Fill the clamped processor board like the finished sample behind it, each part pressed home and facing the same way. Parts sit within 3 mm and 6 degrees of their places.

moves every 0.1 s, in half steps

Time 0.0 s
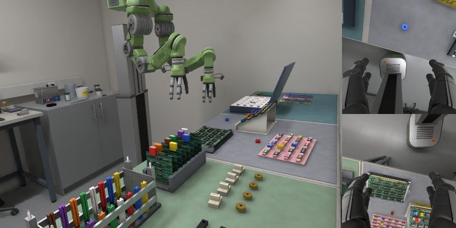C514 R508550549500600500533500594126t518426647i518574647m482574647r482426647e463514606 L554569608500600500467500406126t518574647i518426647m482426647r482574647e513522671

R498498503 L498498503t500499500i500501500m500501500r500499500
R499506494500502500500 L496498509500496500500t500494500i500506500m500506500r500494500
R499516480500506500500e509506487 L493500517500490500500t500488500i500512500m500512500r500488500
R489526463500514500500e508508481 L490502529500478500500t500489500i500512500m500512500r500488500
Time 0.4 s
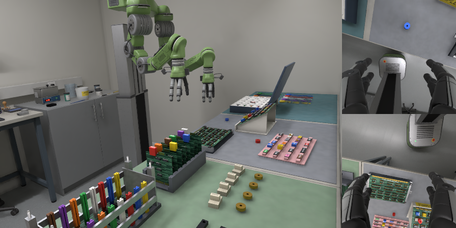C514 R508553546500600501536499593126t518426647i518574647m482574647r482426647e464515605 L553569610500600500472500404114t518565647i518435647m482435647r482565647e512522672

R472534449498522499500e505508482 L484502540500466500500t500491500i500511500m500511500r500489500
R453534448498528499500e500516483 L480502547500452500500t500494500i500511500m500511500r500489500e489510519
R438526453498530499500e498510492 L479500549500438500500t500495500i500511500m500511500r500489500e480518537
R426518459497530501500e491514492 L479502549500430500500t500495500i500511500m500511500r500489500e487512523
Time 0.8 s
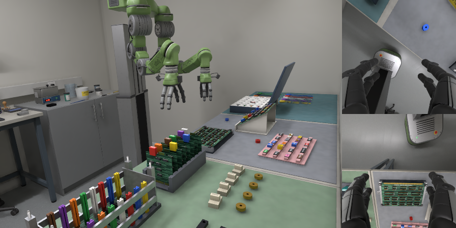C514 R498560535500600501553499585126t518426647i518574647m482574647r482426647e464517601 L550570619500600500510500401093t518557647i518448647m482448647r482552647e508526680

R420514465499530502500 L479504549500428500500t500493500i500511500m500511500r500489500
R419508469499530502500 L480504550500428500500t500492500i500511500m500511500r500489500
R419506473499530502500 L480504550500428500500t500491500i500512500m500512500r500488500
R418504478499530502500 L480502547502428501500t500491500i500512500m500512500r500488500
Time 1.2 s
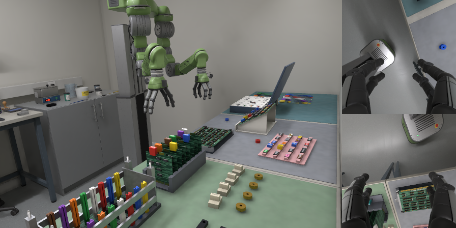C514 R481562528500600501571499571126t518426647i518574647m482574647r482426647e462519600 L546571629500600499559499419070t518547647i518461647m482461647r482539647e503530688

R417502479499530502500 L480502547502426501500t500491500i500512500m500512500r500488500
R428500482500524500500 L482504548502426501500t500492500i500512500m500512500r500488500
R445500489500516500500 L482504548500428500500t500490500i500513500m500513500r500487500e475502536
R467498495499508502500 L480504547500428500500t500488500i500512500m500512500r500488500e474498538
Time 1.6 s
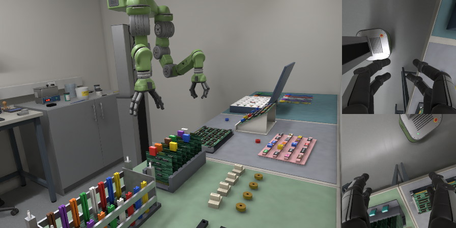C514 R468562525501600501581499559126t518426647i518574647m482574647r482426647e460519598 L542571638500600499592500460044t518536647i518475647m482475647r482525647e498532696

R486498500 L479502549502428501500t500488500i500506500m500506500r500494500e472498537
L480504550502428501500t500487500i500505500m500505500r500495500e473502535
L482502548500428500500t500496499i500503499m500503499r500497499e473498535
L482504548500436500500t500486495i500522491m500522491r500478491e471500536
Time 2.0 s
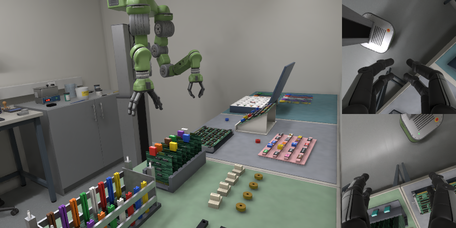C514 R467562524500600500581500559126t518426647i518574647m482574647r482426647e459519598 L538572647500600500600500505026t518523647i518481647m482481647r482519647e492532704

L481502545500446500500t500497500i500501500m500501500r500499500e472500534
L483502539502460501500t500492498i500510497m500510497r500490497
L487502530502474501500t500482493i500520489m500520489r500480489
L492502519502486501500t500501501i500493502m500493502r500507502
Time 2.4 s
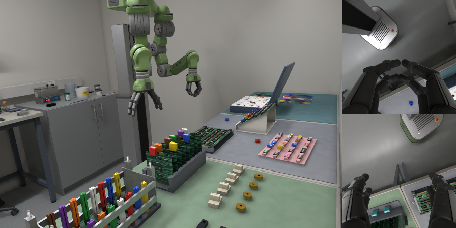C514 R467562525500600500581500559126t518426647i518574647m482574647r482426647e460519598 L535572655500600500593500537000t518510642i518498640m482494642r482506642e487533710

Lt500506503
hold
hold
hold
hold
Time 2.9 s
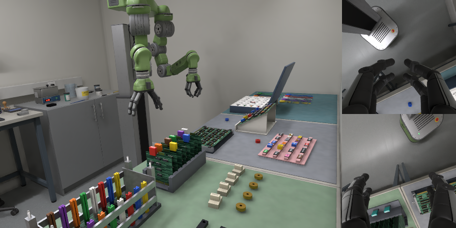C514 R467562524500600500581500559126t518426647i518574647m482574647r482426647e460519598 L535572655500600500593500538019t518518646i518483646m482483646r482517646e486533711

R498498503 L498500503m500499500r500501500
L498500506i500499500
R498498503
hold
hold
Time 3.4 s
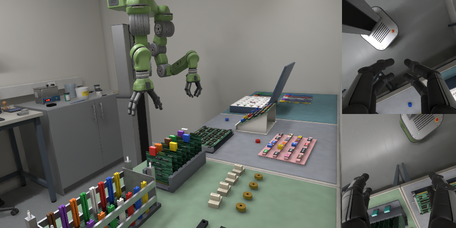C514 R467562525500600500581500559126t518426647i518574647m482574647r482426647e459519599 L534572656500600500593500537020t518518646i518482646m482482646r482518646e486533711

hold
R499504502e500510500 L499504502e500508500
R499516502e500522500 L499518502e500520500
R499528502e500532500 L499530502e499532502
R501530503e500532500 L499530502e499532502
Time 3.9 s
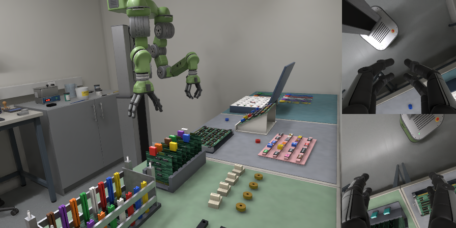C514 R467565525500600500581500559126t518426647i518574647m482574647r482426647e459523599 L534575656500600500593500537020t518518646i518482646m482482646r482518646e486536711

R501518503 L499520502e500522500
hold
hold
L499498502
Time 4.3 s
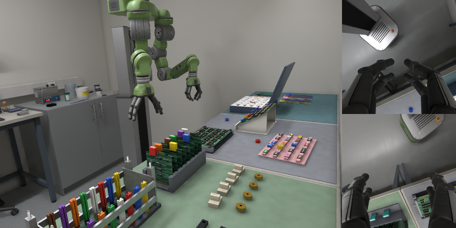C514 R467568525500600500581500559126t518426647i518574647m482574647r482426647e459525599 L534579656500600501593500537020t518518646i518482646m482482646r482518646e486539711

R499500502 B502500497
B506500491
B512500481
B519500471
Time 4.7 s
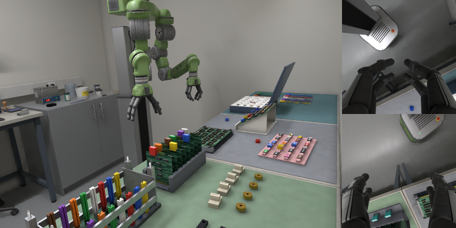C514 R465568524500600500582500557126t518426647i518574647m482574647r482426647e460525598 L536578653500600500594500535020t518518646i518482646m482482646r482518646e490539709

L506502499500500500500 B526499461
B531498452
B536498444
B540498437
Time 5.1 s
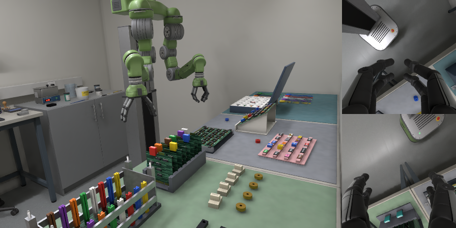C514 R457568519500600500589500545126t518426647i518574647m482574647r482426647e462525593 L545579638500600500598500522020t518518646i518482646m482482646r482518646e506539699

B544498431
B547497426
B551496421
B553496418
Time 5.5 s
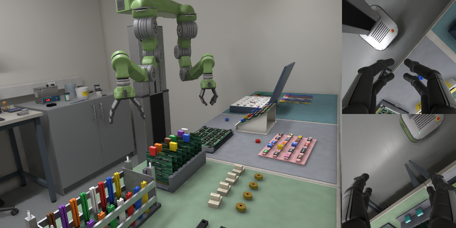C514 R444568514500600500597500525126t518426647i518574647m482574647r482426647e464525585 L555579611500600500600500501020t518518646i518482646m482482646r482518646e530539679

B554496417
B554496416
B553496417
B552496418
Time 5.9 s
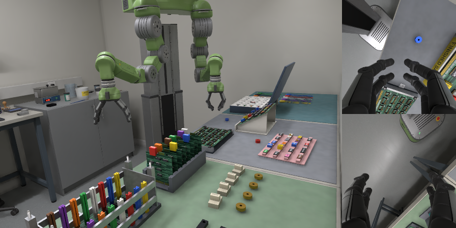C514 R428568511500600500600500501126t518426647i518574647m482574647r482426647e465525575 L559579578500600501597500477020t518518646i518482646m482482646r482518646e552539651

B550496421
B547497426
B544497431
B541498437
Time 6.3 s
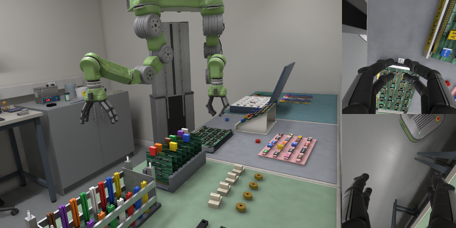C514 R413568512500600500598500479126t518426647i518574647m482574647r482426647e463525567 L556579549500600501590500456020t518518646i518482646m482482646r482518646e564539622

B536498445
B530499453
B524499461
B519499470
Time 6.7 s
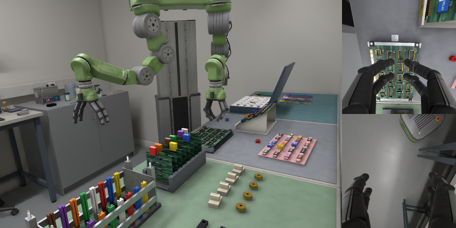C514 R403568514500600501594500465126t518426647i518574647m482574647r482426647e461525561 L550579530500600501582500443020t518518646i518482646m482482646r482518646e569539601

B513500481
B506500491
hold
hold
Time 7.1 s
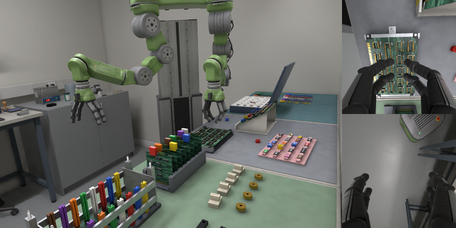C514 R401568515500600500592500462126t518426647i518574647m482574647r482426647e460525560 L548579526500600501580500440020t518518646i518482646m482482646r482518646e570539596

hold
hold
hold
hold
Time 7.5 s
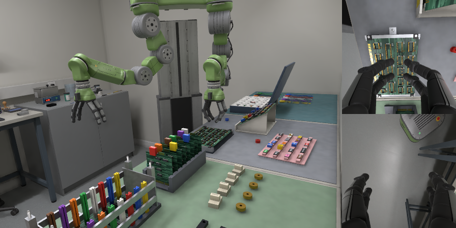C514 R401568516500600500592500462126t518426647i518574647m482574647r482426647e460525560 L548579526500600500580500441020t518518646i518482646m482482646r482518646e570539596

hold
hold
hold
hold
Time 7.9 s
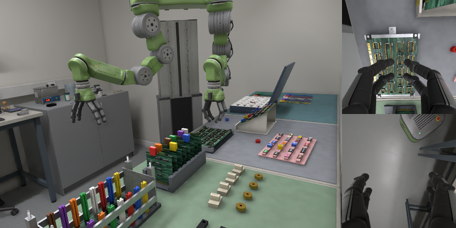C514 R401568515500600500592500462126t518426647i518574647m482574647r482426647e460525560 L548579526500600500580500441020t518518646i518482646m482482646r482518646e570539596

hold
hold
hold
E507500
E527500
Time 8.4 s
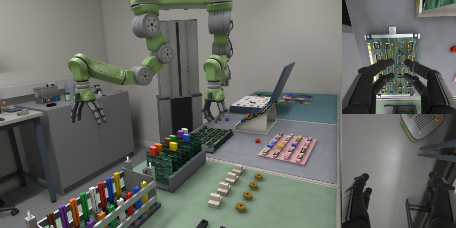C514 R401568515500600500592500462126t518426647i518574647m482574647r482426647e460525560 L548579526500600500580500441020t518518646i518482646m482482646r482518646e570539596

E558501
E592501
E622502
E643502
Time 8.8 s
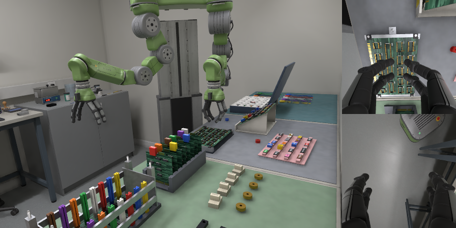C514 R401568515500600500592500462126t518426647i518574647m482574647r482426647e460525560 L548579526500600500580500441020t518518646i518482646m482482646r482518646e570539596

E652502
E649501
E633501
E608501
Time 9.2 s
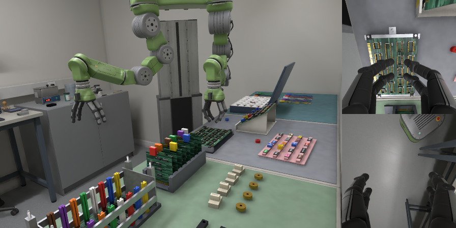C514 R401568515500600500592500462126t518426647i518574647m482574647r482426647e460525560 L548579526500600500580500441020t518518646i518482646m482482646r482518646e570539596

E573501
hold
hold
hold
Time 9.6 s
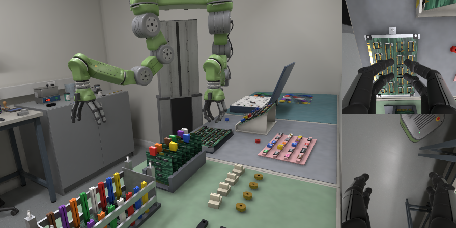C514 R401568515500600500592500462126t518426647i518574647m482574647r482426647e460525560 L548579526500600500580500441020t518518646i518482646m482482646r482518646e570539596

hold
hold
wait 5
L517500491
L538502479
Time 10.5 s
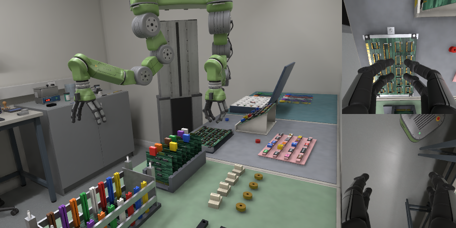C514 R401568515500600500592500462126t518426647i518574647m482574647r482426647e460525560 L550579525500600500580500441020t518518646i518482646m482482646r482518646e569539596

L564506462499500501500
L582508449496502501500
L596508440494502503500
L606506436493502504500
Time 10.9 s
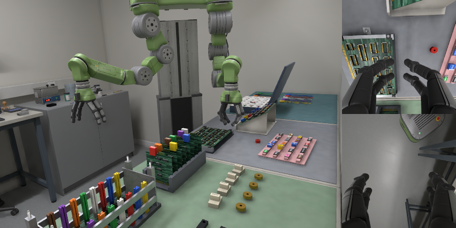C514 R401568515500600500592500462126t518426647i518574647m482574647r482426647e460525560 L567580513498600498580501440021t518518646i518482646m482482646r482518646e568539590

L610508435493502504500
L607508435493502504500
L607508435492500503500
L606510436492500503500
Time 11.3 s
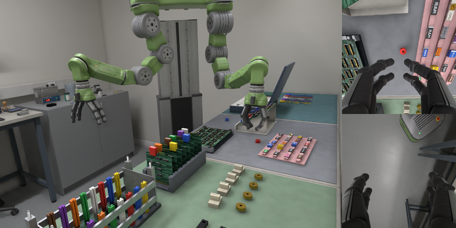C514 R401568515500600500592500462126t518426647i518574647m482574647r482426647e460525560 L590582500494600494579501439021t518518646i518482646m482482646r482518646e571539577

L598522442492502503500
L583534450492502503500
L551540472
L523536489494500500500
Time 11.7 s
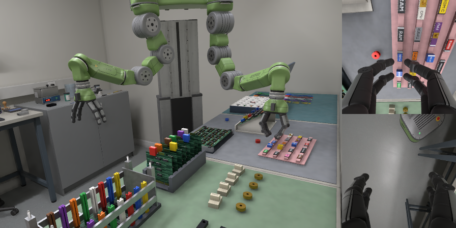C514 R401568515500600500592500462126t518426647i518574647m482574647r482426647e460525560 L604590491491599490579501438021t518518646i518482646m482482646r482518646e578539567

L504522499
L500508503
hold
hold
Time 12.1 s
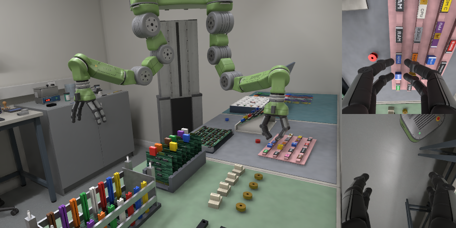C514 R401568515500600500592500462126t518426647i518574647m482574647r482426647e460525560 L604592491491599489579500438021t518518646i518482646m482482646r482518646e578540567

hold
hold
hold
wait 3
L500498503
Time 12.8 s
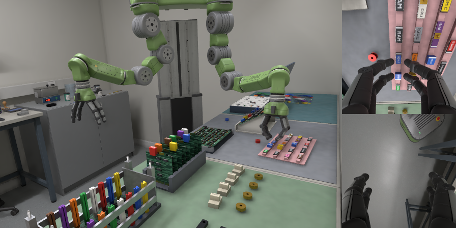C514 R401568515500600500592500462126t518426647i518574647m482574647r482426647e460525560 L604592491491599489579500438021t518518646i518482646m482482646r482518646e578540567

hold
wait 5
L499512501
L497526503
L499528504
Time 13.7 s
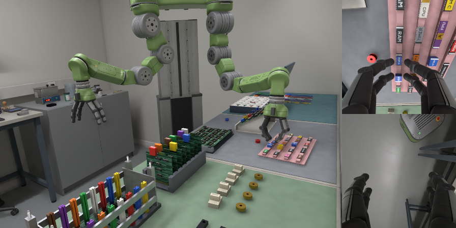C514 R401568515500600500592500462126t518426647i518574647m482574647r482426647e460525560 L604594491491599489579500438021t518518646i518482646m482482646r482518646e578540568

L500520503500500500500
L501514501
L500508500t500498500i500502500m500502500r500498500
Lt500496500i500504500m500505500r500495500
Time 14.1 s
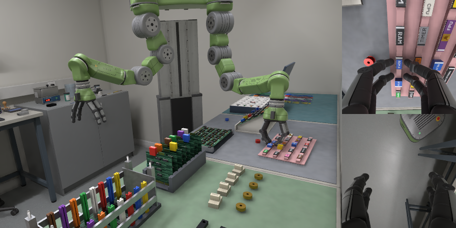C514 R401568515500600500592500462126t518426647i518574647m482574647r482426647e460525560 L604597491492599489579500438020t518518646i518482646m482482646r482518646e578541568

hold
Lt500496500i500504500
Lt500498499i500503499m500503499r500497499
Lt500496499i500506498m500506498r500494498
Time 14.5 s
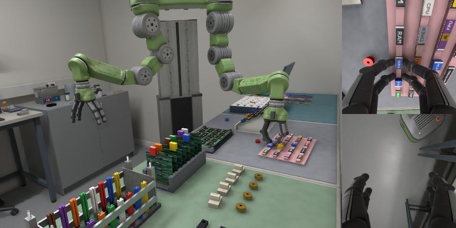C514 R401568515500600500592500462126t518426647i518574647m482574647r482426647e460525560 L604597490492599489579500438014t518514646i518485646m482487646r482513646e578541567

L500502503
L499484504t500496499
L497464506i500505499
L484438513
